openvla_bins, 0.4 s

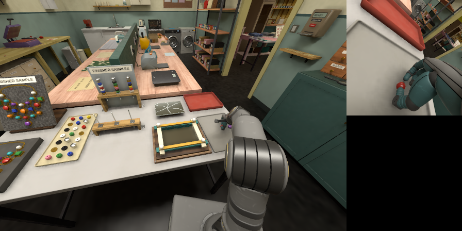R 292 65 695, 0 73 68, 25 -66 71, 10, tips 14 23 91, 14 55 92, 5 37 62. Base. Head 8 42. Camera 527, 0 -74 -68

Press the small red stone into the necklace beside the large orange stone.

129 129 128 128 128 128 10 128 128 128 128 124 128 128 128 128 128 128 128 128 128
